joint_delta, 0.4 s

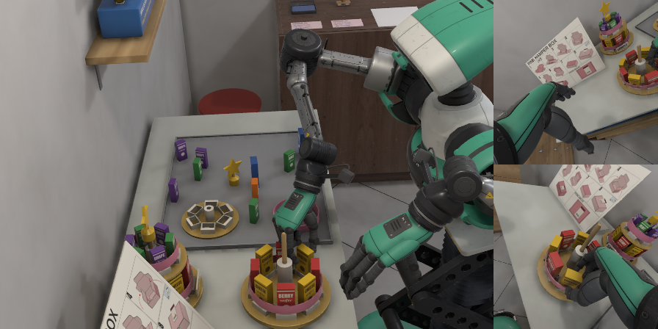R joints 116 24 -106 116 66 -49 81, 422 109 78, -15 21 -97, 87 50 -3, 20, tips 15 23 124, 15 71 125, 7 44 74, -10 40 66, -21 39 59. L joints 101 112 -54 132 101 -83 24, 351 382 260, 0 0 -100, -100 0 0, 96, tips 15 12 123, 21 -106 124, 4 -106 125, -13 -107 122, -28 -104 102. Torso joints 190. Base. Camera 632 1090 1009, -8 -82 -57, -99 14 -6

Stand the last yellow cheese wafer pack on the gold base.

R515505517500532489483500t500500500i501500500m500500500r500500500l500500500 L500500500500500500500500 B500500500
